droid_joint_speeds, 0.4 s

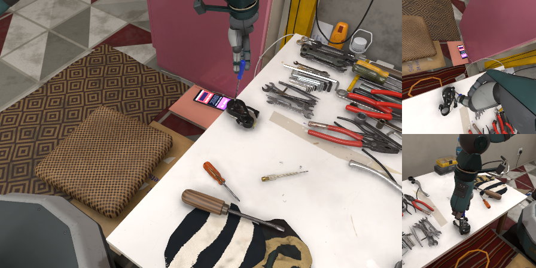R joints 21 60 57 51 -52, 677 -251 545, -34 -38 -86, 80 37 -48, 0, tips 28 42 123, 18 60 107, 4 48 120. Torso joints 286. Camera 80 -556 1086, 53 37 -76, 58 -82 0

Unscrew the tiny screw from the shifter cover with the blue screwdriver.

[-0.03, -0.04, 0.09, -0.07, -0.35, 1.00, 0.000, 0.000, 0.000, 0.000, 0.000, 0.000, 0.000, 0.000, 0.000, 0.000]
